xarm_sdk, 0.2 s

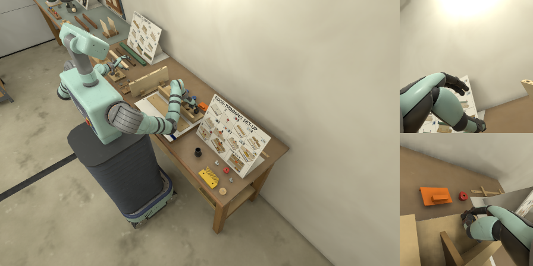R 497 -76 76, -7 12 -99, 51 -85 -14, 0, tips 27 65 79, 32 81 105, 5 34 54. L 392 493 170, 76 -20 -61, -64 -30 -70, 60, tips 12 -3 104, 18 -76 105, 4 -76 105. Base. Camera -147 -907 1182, 40 46 -80, 75 -66 0
right.set_servo_cartesian([496.7, -76.0, 76.1, -171.8, -0.1, 31.1])
right.set_gripper_position(0)
right.move_thumb(27.5, 65.4, 79.2)
right.move_index(31.9, 80.8, 105.0)
right.move_middle(4.9, 33.9, 54.0)
left.set_servo_cartesian([392.5, 493.5, 170.2, -131.1, -20.9, -87.1])
left.set_gripper_position(635)
left.move_thumb(12.4, -3.0, 104.1)
left.move_index(18.0, -75.7, 105.3)
left.move_middle(3.5, -76.0, 105.4)
base.move(0.0, 0.0, 0.0)

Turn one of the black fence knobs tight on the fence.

right.set_servo_cartesian([484.0, -91.0, 75.1, -172.0, 0.1, 30.4])
right.move_thumb(27.4, 65.4, 79.1)
right.move_index(25.9, 91.9, 102.2)
right.move_middle(4.9, 33.3, 54.2)
left.set_servo_cartesian([392.0, 492.1, 171.3, -130.9, -20.9, -87.2])
left.set_gripper_position(640)
left.move_thumb(12.5, -2.5, 103.9)
left.move_index(18.0, -76.0, 105.5)
left.move_middle(3.5, -76.7, 105.4)
base.move(0.1, -0.1, -0.1)
